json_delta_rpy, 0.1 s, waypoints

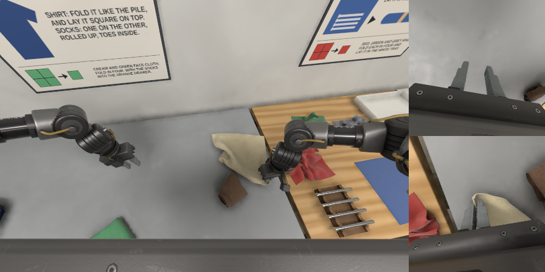R 401 -269 855, -1 0 -100, -24 97 1, 4. L 440 294 916, 5 -25 -97, 19 -95 25, 33. Base. Head 0 54. Camera 123 0 1560, 58 0 -81, 0 -100 0

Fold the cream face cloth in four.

{"right": {"position": {"x": 9.0, "y": 14.1, "z": -0.1}, "rotation": {"roll": 0.0, "pitch": -0.5, "yaw": 2.0}, "grip": 0.00}, "left": {"position": {"x": 1.1, "y": -1.0, "z": -0.2}}, "base": {"forward": 0.0, "left": 0.0, "turn_left": -2.0}, "head": {"pan": 0.8, "tilt": -0.7}}
